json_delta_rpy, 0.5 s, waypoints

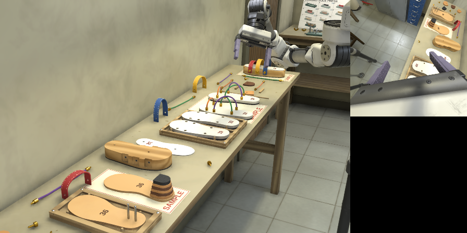R 512 170 306, -14 66 -73, 82 49 28, 106. Base. Camera 106 1571 659, 42 -83 -37, -89 -45 0

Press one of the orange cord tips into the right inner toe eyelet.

{"arm": {"position": {"x": 27.4, "y": -61.5, "z": -68.7}, "rotation": {"roll": -1.9, "pitch": 0.7, "yaw": -20.7}, "grip": 0.36}}
